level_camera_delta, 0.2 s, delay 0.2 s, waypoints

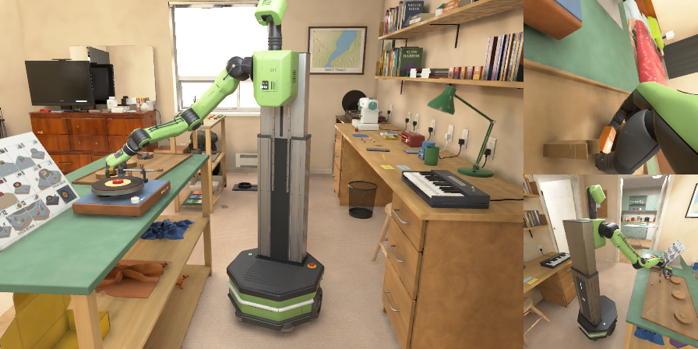R -663 455 1586, -30 86 42, -81 0 -58, 21, tips 15 22 125, 15 72 125, 7 44 68, -10 40 60. Base. Camera 475, 0 27 96, 100 0 0

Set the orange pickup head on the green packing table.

R500474500500500501484t500508499i501491499m500500497r500501497 B500500500
